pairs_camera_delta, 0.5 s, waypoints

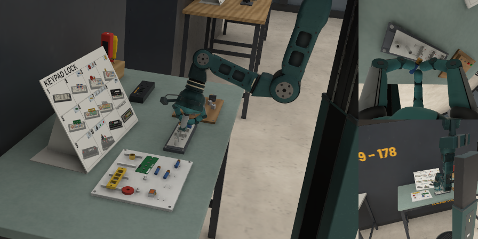R 21 18 1631, -15 69 71, 28 -66 70, 11, tips 0 -16 137, 11 6 135, -11 6 135. Base. Camera 744, 9 -91 -40

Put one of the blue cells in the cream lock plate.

position x=+11 y=-23 z=+38 rotation rx=-9.7 ry=+36.1 rz=+22.3 grip=-11 thumb thumb_x=+0 thumb_y=+6 thumb_z=-4 index index_x=-1 index_y=-3 index_z=-1 middle middle_x=+2 middle_y=-3 middle_z=-1
